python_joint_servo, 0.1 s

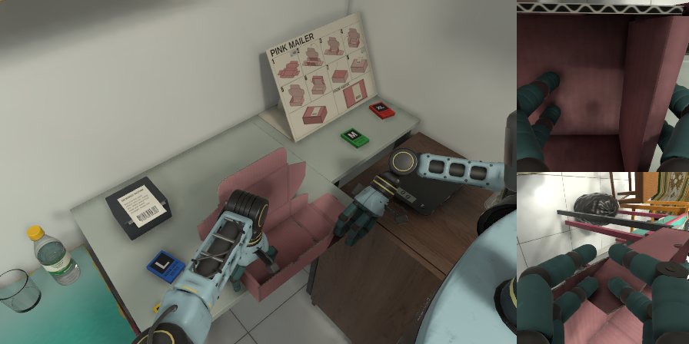R joints -27 61 4 118 102 -64 -75, 339 -218 885, 8 74 -67, 8 66 74, 10, tips 19 -13 131, 19 13 131, -19 13 131, -19 -13 131. L joints 68 14 -86 83 69 -87 -27, 452 2 867, 0 2 -100, 12 99 1, 80, tips 19 49 131, 19 -47 131, -19 -51 130, -19 49 131. Torso joints 729. Base. Camera 135 288 1639, 49 -49 -72, -72 -70 -1
right.servo_j([-0.463, 1.059, 0.079, 2.068, 1.775, -1.111, -1.306])
right.gripper.move(0.010)
right.move_thumb(0.019, -0.013, 0.131)
right.move_index(0.019, 0.013, 0.131)
right.move_middle(-0.019, 0.013, 0.131)
right.move_ring(-0.019, -0.013, 0.131)
left.servo_j([1.183, 0.236, -1.496, 1.452, 1.196, -1.524, -0.477])
left.gripper.move(0.080)
left.move_thumb(0.019, 0.049, 0.131)
left.move_index(0.019, -0.047, 0.131)
left.move_middle(-0.019, -0.051, 0.130)
left.move_ring(-0.019, 0.049, 0.131)
torso.move(0.729)
base.move(0.000, 0.000, 0.000)

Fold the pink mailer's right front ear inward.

right.servo_j([-0.086, 1.004, -0.181, 1.916, 1.729, -1.173, -1.240])
right.move_ring(-0.019, -0.013, 0.132)
left.servo_j([1.177, 0.201, -1.531, 1.415, 1.166, -1.531, -0.461])
left.gripper.move(0.090)
left.move_index(0.019, -0.056, 0.131)
left.move_middle(-0.019, -0.048, 0.132)
torso.move(0.728)
